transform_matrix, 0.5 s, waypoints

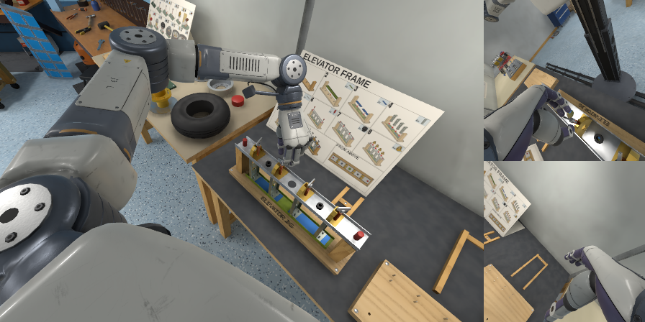R 392 -469 556, 0 0 -100, 100 0 0, 96, tips 15 -12 123, 21 106 124, 4 106 125, -13 107 122, -28 104 102. L 497 156 240, 0 1 -100, 66 75 1, 22, tips 15 -28 124, 24 -65 125, 6 -65 125, -10 -40 66, -22 -40 59. Base. Camera 113 42 707, 51 34 -79, 56 -83 0
right matrix: 0.001 1.000 -0.001 0.392 1.000 -0.001 0.000 -0.469 0.000 -0.001 -1.000 0.556; gripper: 0.096; thumb: 0.015 -0.012 0.123; index: 0.021 0.106 0.124; middle: 0.004 0.106 0.125; ring: -0.013 0.107 0.122; little: -0.028 0.104 0.102
left matrix: -0.750 0.661 -0.004 0.497 0.661 0.750 0.012 0.156 0.011 0.006 -1.000 0.240; gripper: 0.022; thumb: 0.015 -0.028 0.124; index: 0.024 -0.065 0.125; middle: 0.006 -0.065 0.125; ring: -0.010 -0.040 0.066; little: -0.022 -0.040 0.059
base: 0.000 0.000 0.000

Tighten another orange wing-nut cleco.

right matrix: 0.001 1.000 0.000 0.392 1.000 -0.001 0.000 -0.470 0.000 0.000 -1.000 0.556
left matrix: -0.966 -0.258 -0.005 0.496 -0.258 0.966 0.003 0.156 0.004 0.004 -1.000 0.241; thumb: 0.015 -0.027 0.124; ring: -0.010 -0.041 0.066; little: -0.021 -0.039 0.060
